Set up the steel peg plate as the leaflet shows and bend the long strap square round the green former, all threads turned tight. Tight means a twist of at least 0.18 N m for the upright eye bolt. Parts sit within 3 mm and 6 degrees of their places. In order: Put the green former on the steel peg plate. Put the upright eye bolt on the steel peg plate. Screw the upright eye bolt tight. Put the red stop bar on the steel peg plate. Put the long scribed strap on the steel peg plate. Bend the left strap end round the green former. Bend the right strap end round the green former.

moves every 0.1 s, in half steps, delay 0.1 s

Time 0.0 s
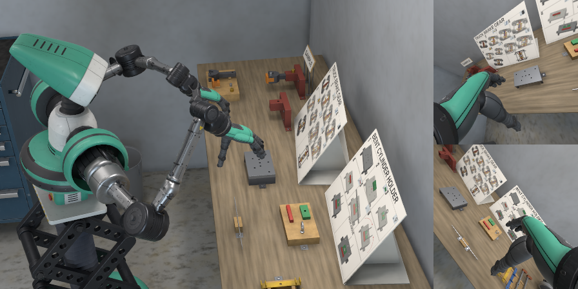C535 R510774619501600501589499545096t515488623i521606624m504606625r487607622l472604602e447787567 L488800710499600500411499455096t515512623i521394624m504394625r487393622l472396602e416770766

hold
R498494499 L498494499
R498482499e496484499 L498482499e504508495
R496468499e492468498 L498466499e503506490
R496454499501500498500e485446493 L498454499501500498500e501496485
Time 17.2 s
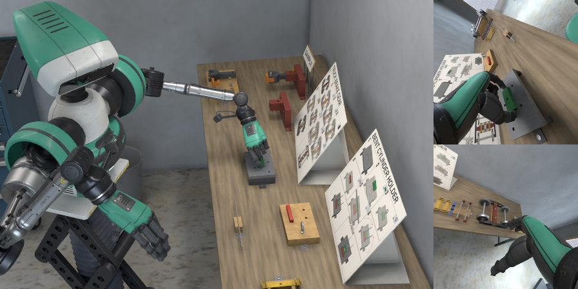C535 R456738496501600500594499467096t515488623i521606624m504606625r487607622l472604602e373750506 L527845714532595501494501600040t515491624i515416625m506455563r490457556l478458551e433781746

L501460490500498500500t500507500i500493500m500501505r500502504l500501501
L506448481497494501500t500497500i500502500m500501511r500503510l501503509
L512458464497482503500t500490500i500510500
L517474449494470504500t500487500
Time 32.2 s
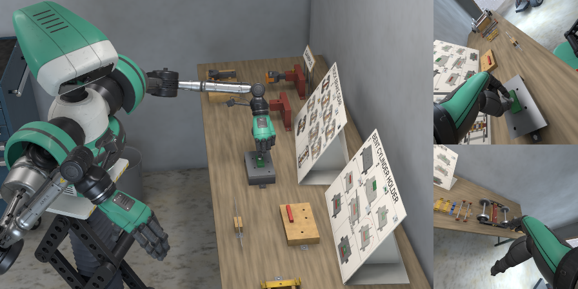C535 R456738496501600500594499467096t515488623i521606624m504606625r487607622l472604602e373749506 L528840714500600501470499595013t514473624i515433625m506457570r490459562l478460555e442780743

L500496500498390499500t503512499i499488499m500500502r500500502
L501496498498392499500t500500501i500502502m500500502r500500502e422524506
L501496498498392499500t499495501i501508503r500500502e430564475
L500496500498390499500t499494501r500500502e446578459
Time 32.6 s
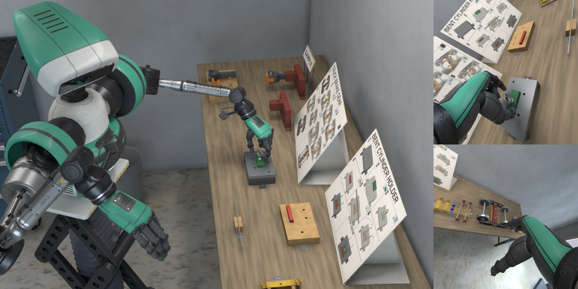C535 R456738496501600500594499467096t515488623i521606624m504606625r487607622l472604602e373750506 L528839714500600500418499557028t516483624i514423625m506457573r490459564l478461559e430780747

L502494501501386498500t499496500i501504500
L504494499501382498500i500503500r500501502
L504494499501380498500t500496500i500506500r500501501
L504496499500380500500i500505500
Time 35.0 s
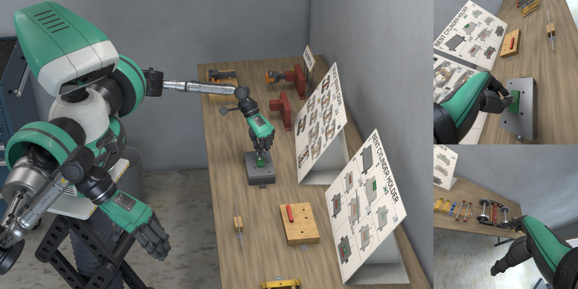C535 R456738496501600500594499467096t515488623i521606624m504606625r487607622l472604602e373750506 L528838714501600501456500590000t515458623i517449625m507457570r490460562l479461556e438781744

L497496501500618500500i503514494m500500497r500500497l500500498
L497496501500618500500t502488496m500500497l500500498
L497496501501618498500m500500497r500500497l500500498
L497494501503616499500
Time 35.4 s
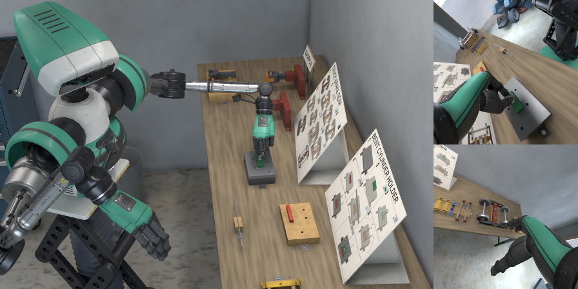C535 R456738496501600500594500467096t515488623i521606624m504606625r487607622l472604602e373750506 L528838714501600500526500597000t515459624i520450625m507457567r490460559l479460554e453780737

L497492501502582501500i499512495m500500497r500499498l500499498
L497492501502536501500
Lt502491497i499508497m500499498r499499499
Lt502495498i501504498r499499499l500499499
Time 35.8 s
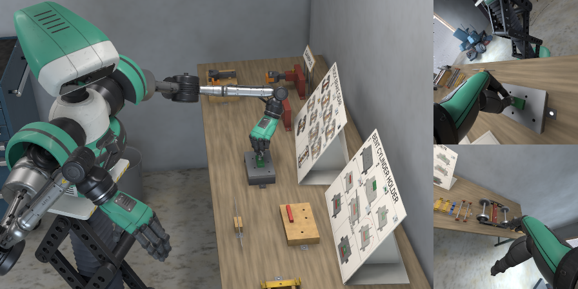C535 R456738496500600500594500467096t515488623i521606624m504606625r487607622l472604602e374750506 L528838715501600500567500574000t514459624i517450625m507457563r491459557l479459552e466779728

L500494500500498500500t502496499i500504499m500499500l500499500
L501496498500466500500t501498499i500502499l500500501
L499498497500424500500t500499500i500501500m500501500r501501501l500501500
L498498499498396499500t499500500i500500499m500501500
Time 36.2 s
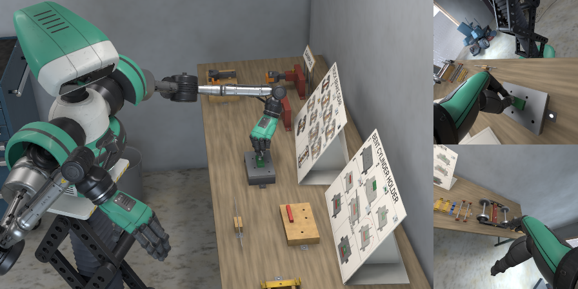C535 R456738496501600500594500467096t515488623i521606624m504606625r487607622l472604602e374750506 L528838714501600501547499588000t514461624i517449625m507456563r490459557l478459552e461780731

L499498502498388499500t500500499i500498500
L500498500497388501500t501501499i500497499
L500498500498388499500t502503499i499491500m500500501l501500501
L501496498496388499500t503510500i497482499m500500505r499500503l501501503e403496540
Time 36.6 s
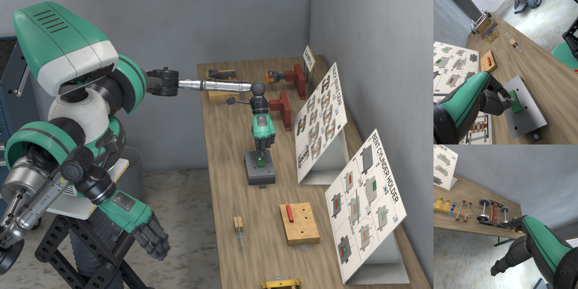C535 R456738496501600500594499467096t515488623i521606624m504606625r487607622l472604602e373750506 L528838714500600501482499598000t512463624i517448626m507457563r491459557l478459551e448780741

L501496498496390499500t504518500i498478498m500500506r500501504
L501496498496390499500t505519500i499479497m500500504l500501506e423514511
L501498498499392497500t503515500i500490499m500502504r500500505e434540491
L503498499499394497500t500501500i500500501m500500505
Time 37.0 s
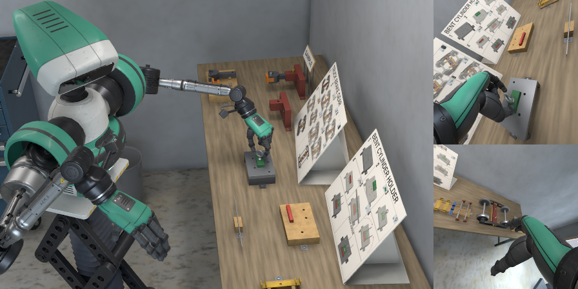C535 R456738496501600500594499467096t515488623i521606624m504606625r487607622l472604602e373749506 L528838714499600500419499558025t516481624i515424623m507457569r491460561l479461556e430780747

L503498499501394498500t498495501i500505503r499499503l500500502e469560465
L504498499500394500500i500505502r500500502
L504498499500390500500t499499500i500500501m500499502l500500501
L502498501500388500500t500495500i500503500r500500501
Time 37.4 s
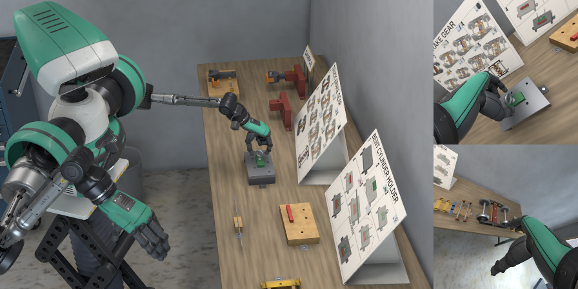C535 R456738496501600500594499467096t515488623i521606624m504606625r487607622l472604602e373749506 L528838714499600500402499478022t515479625i515427626m507457574r490460566l478461559e424795737

L502498501501388498500i500506500
L503498499501390498500i500506500
L503498499500390500500t500495500i500506500
L501498498502416501500t500496500i500506500
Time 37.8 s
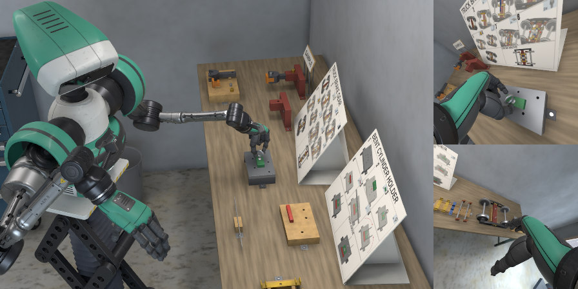C535 R456738496501600500594499467096t515488623i521606624m504606625r487607622l472604602e373749506 L528838715500600499446499416015t515474625i515433626m507456575r490460566l478461559e435806722

L501498498502458501500t500495500i501506500
Lt500495500i501506500
Li501506500
Lt500495500i501506500
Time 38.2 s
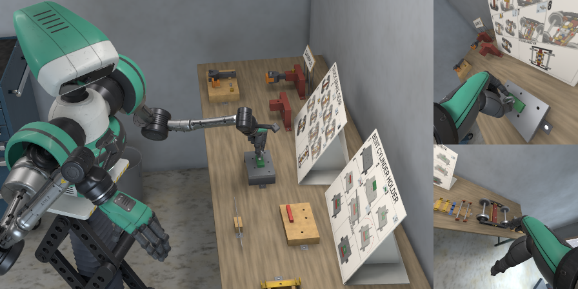C535 R456738496501600500594499467096t515488623i521606624m504606625r487607622l472604602e373749506 L529838715500600500462500407005t515468625i516440626m507456575r490460566l478461559e439807717

Lt500495500i501506500
L501500498500526500500t500495500i501506500
L501500498500568500500t500495500i500506500e455478561
L497500501502600501500t500495500
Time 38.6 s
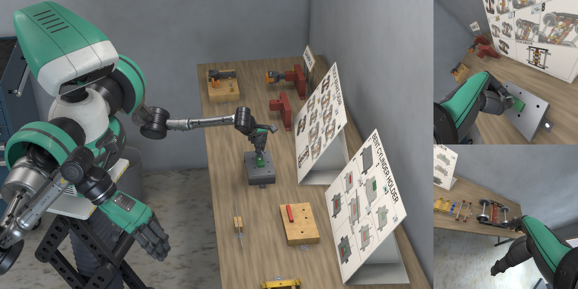C535 R456738496501600500594500467096t515488623i521606624m504606625r487607622l472604602e373750506 L529838714500600500444500417000t515463625i517446626m507456575r490460566l478461559e435805722

L497498501501612498500t500495500i500502499
L496498499501612498500t500498499i501505498
L497498497501612498500t500493497i502510497m500500498r500500499l501500499
L497498497500612500500t500488495i503516494m500500497r500500497l501500497
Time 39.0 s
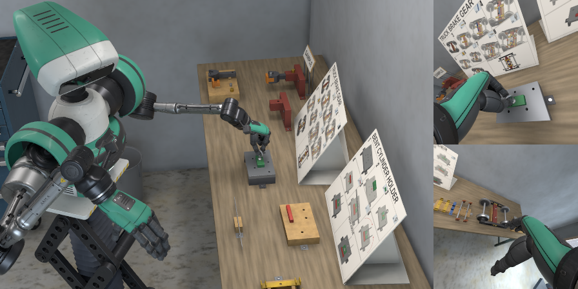C535 R456738496501600500594499467096t515488623i521606624m504606625r487607622l472604602e373750506 L529838714500600501402500481000t516461625i517447626m507456574r490460566l478461559e425794738

L494498498498610499500t500486494i503518493
L496496499499606497500t501487495m500500497r500500497
L496494499499602497500m500500497r500500497l501500498
L497494501499604497500i502515494m500500497l501499498e549472505
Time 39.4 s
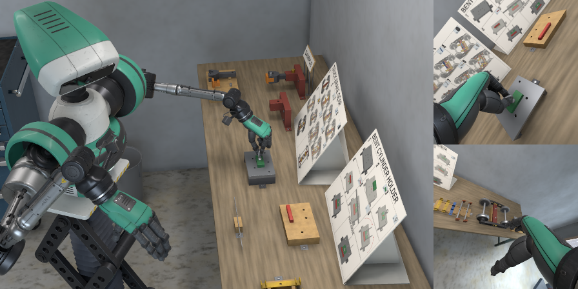C535 R456738496501600500594500467096t515488623i521606624m504606625r487607622l472604602e374750506 L528838714500600502415499553000t515458623i517449626m507456570r490460562l479461556e428780747

L497494501498608499500m500500497r500500497l500499498
L498494499498612499500m500500497r500500497l500500498
L497496501501612498500
L497494501501612498500m500500497r500499497l500499498
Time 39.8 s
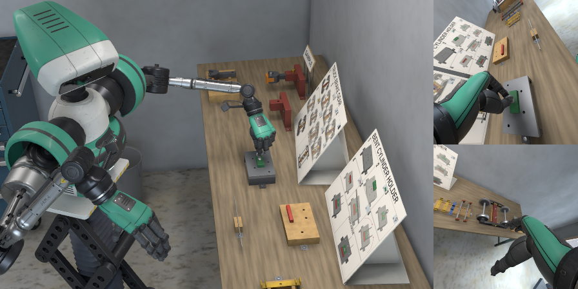C535 R456738496501600500594500467096t515488623i521606624m504606625r487607622l472604602e373749506 L528838714501600501476499597000t515458623i517449626m507456567r490460559l479460553e443778744

L497494501500612500500
L497496501500612500500m500500497l500499498
L499496502502612501500
L499494502502596501500m500499498r499499499l500499499
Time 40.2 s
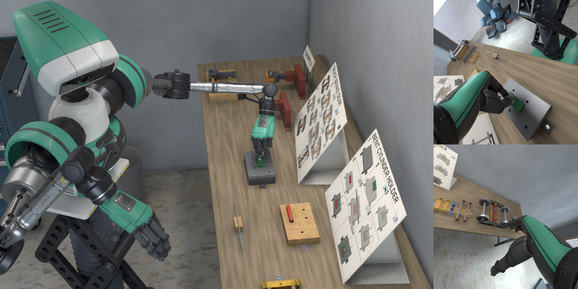C535 R456738496501600500594500467096t515488623i521606624m504606625r487607622l472604602e373749506 L528839715501600499551500586000t515458623i517449626m507456564r490459557l478459551e462779731

L500492500502556501500
Lt501489496i502513495r499498499
Lt500494498i501509497
Lt500495499i501507498m500500501r500499500
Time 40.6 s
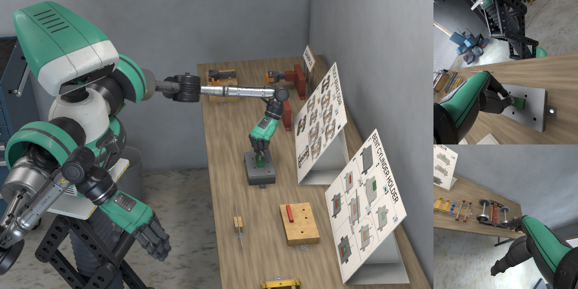C535 R456738496501600500594500467096t515488623i521606624m504606625r487607622l472604602e373749506 L528838715501600500571500571000t515459624i517448626m507455563r490458556l478458551e467778727

L500496500500484500500t500497499i501504499
L500498500500444500500t500499500i500501500m499500500
L498498499498408499500t500500499i500499500m500500499r500501500
L497498501498390499500t500500499
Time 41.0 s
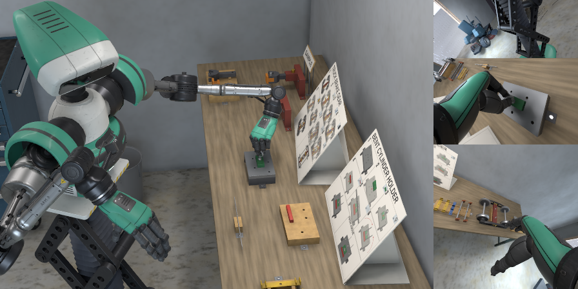C535 R456738496501600500594500467096t515488623i521606624m504606625r487607622l472604602e373749506 L528838714501600501552499586000t515461624i517448626m506455563r490457556l478458551e464779729

L497498501498388499500t501501499i500498500
L500496500497388501500t501501500i499496500
L500496500496390499500t502507500i498488499m500501504r500501502l500501502
L500498500496390499500t503514500i498480498m500501506r500501504
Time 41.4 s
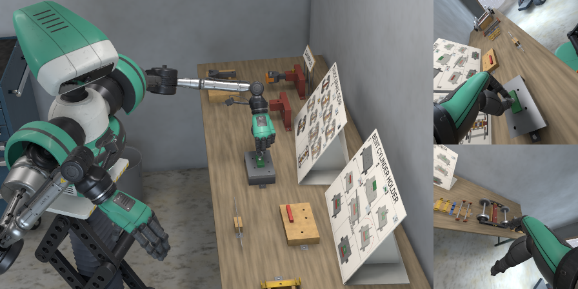C535 R456738496501600500594500467096t515488623i521606624m504606625r487607622l472604602e373749506 L528838714500600501468499595000t513465624i516446626m507455563r490459556l478458551e442778745

L501498498498388499500t503520499i498471496m500500507l501502506
L501498496498390499500t503518499i499474496r500501506l500501503e423532502
L501498496498394499500t500507500i499490499m500500505e433570474
L502500501498392499500t499497501i500506502m500501505r500500504l501501503
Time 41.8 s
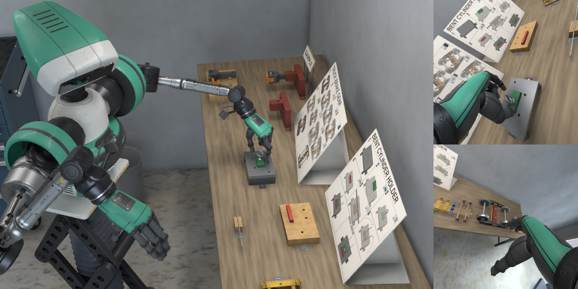C535 R456738496501600500594499467096t515488623i521606624m504606625r487607622l472604602e373749506 L528838714500600501416499554032t516484623i514418622m507456570r490460562l478460556e430778748

L504498501499392497500i501511503r500500502
L502500501501390498500r500500502
L503500499500390500500i501500501l500500502
L503500499500388500500t500497500i500503500
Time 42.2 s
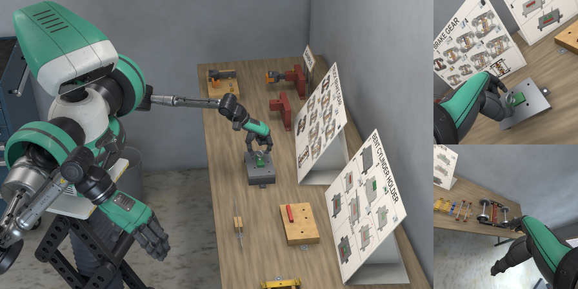C535 R456738496501600500594499467096t515488623i521606624m504606625r487607622l472604602e373749506 L528838715500600499404500472022t515479624i515427625m507457574r490460565l479461559e424796736

L503500499499388502500t500496500i500504500
L501500498501388503500t500496500
L501500498501394503500t500496500i500504500
L499500497501432503500t500496500i500504500
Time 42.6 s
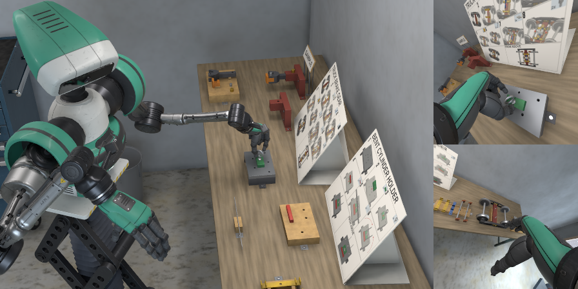C535 R456738496501600500594499467096t515488623i521606624m504606625r487607622l472604602e373749506 L529838715501600499451500413016t515475624i515431625m507457574r490460566l479461560e436806720

L499500497501472503500t500496500i500504500
Lt500495500i500504500
Lt500495500i500504500
Lt500496500i500504500
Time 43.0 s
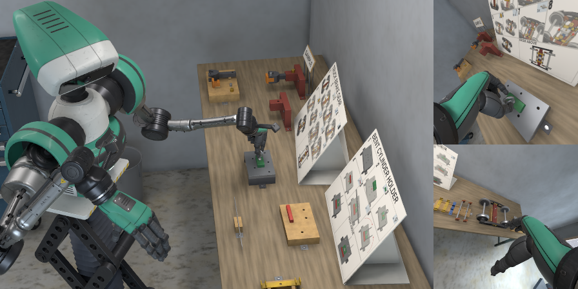C535 R456738496501600500594499467096t515488623i521606624m504606625r487607622l472604602e373749506 L529838715500600500463500407009t515470625i515435625m507457574r490460566l479461560e439807717

L501500498500508500500t499496500i500504500
L501500498500544500500t499495500i500504500
L500500500500584500500i500505500
L497498501501606498500t500495500i500505500e432458587
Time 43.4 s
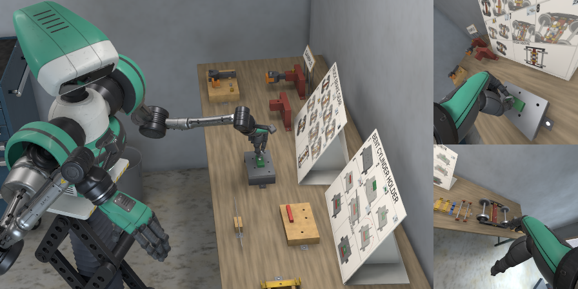C535 R456738496501600500594500467096t515488623i521606624m504606625r487607622l472604602e373749506 L529838714499600500438499422001t515464625i516440625m507457574r490460566l479461560e434805723

L496498501501612498500t500495500i500505500
L496498499501612498500t500495500i500505500
L499498497501612498500t500500499i501505500
L501498498501610498500t500496498i501506498
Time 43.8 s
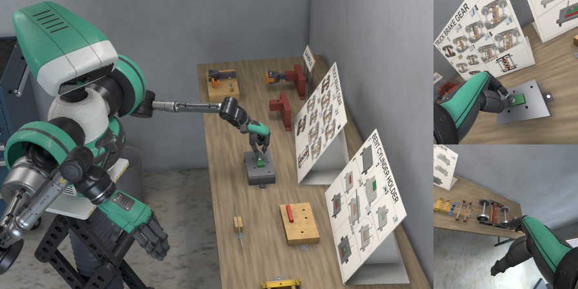C535 R455738496501600500594499467096t515488623i521606624m504606625r487607622l472604602e373749506 L528838714499600501402499479000t516461625i516443626m507457574r490460566l479461560e425797736

L498498499499608497500t500491497i502511496m500500497r500499498l500500498
L498498499498606499500t501486495i503515493r500500497l501500497e526440536
L498496499499604497500m500500497
L500496500499606497500i502513495m500500497r500500497l501499497
